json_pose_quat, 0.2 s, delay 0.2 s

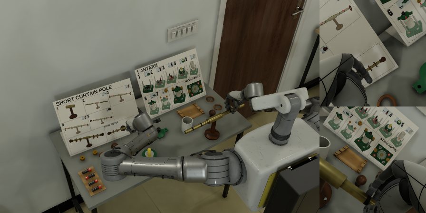R 555 -219 135, 0 0 -100, 99 12 0, 13, tips 16 35 134, 25 65 135, 7 64 136, -12 47 60. L 671 295 67, 0 0 -100, -100 -9 0, 39, tips 13 -13 128, 16 -88 129, 7 -47 81, -11 -43 72. Base. Camera -489 763 1441, 65 -34 -68, -45 -89 1
{"right": {"position": [0.555, -0.219, 0.135], "rotation": [0.001, -0.663, -0.749, 0.000], "gripper": 0.013, "thumb": [0.016, 0.035, 0.134], "index": [0.025, 0.065, 0.135], "middle": [0.007, 0.064, 0.136], "ring": [-0.012, 0.047, 0.060]}, "left": {"position": [0.671, 0.295, 0.067], "rotation": [0.000, -0.738, 0.675, -0.001], "gripper": 0.039, "thumb": [0.013, -0.013, 0.128], "index": [0.016, -0.088, 0.129], "middle": [0.007, -0.047, 0.081], "ring": [-0.011, -0.043, 0.072]}, "base": [0.000, 0.000, 0.000]}

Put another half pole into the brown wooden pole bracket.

{"right": {"position": [0.553, -0.208, 0.135], "gripper": 0.000, "thumb": [0.014, 0.056, 0.127], "index": [0.024, 0.055, 0.132], "middle": [0.006, 0.054, 0.131], "ring": [-0.011, 0.046, 0.060]}, "left": {"thumb": [0.013, -0.012, 0.129], "middle": [0.007, -0.047, 0.080], "ring": [-0.011, -0.044, 0.071]}}
